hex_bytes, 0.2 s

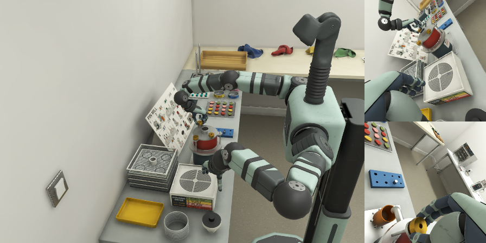R 45 905 1362, 2 100 0, 94 -1 34, 18, tips 11 24 104, 19 55 106, 4 53 106, -9 36 47. L 78 824 848, 0 100 0, 31 0 -95, 81, tips 13 11 103, 18 -89 104, 3 -90 105, -11 -90 102. Base. Camera 1118, -3 55 84, 100 5 0

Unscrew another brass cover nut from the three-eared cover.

7F08077FF7FD7FD826DAE7DA6CD8738048CD84D7FC8A3850800800800800800800800800800000800800800800800800800800800800800800800800800
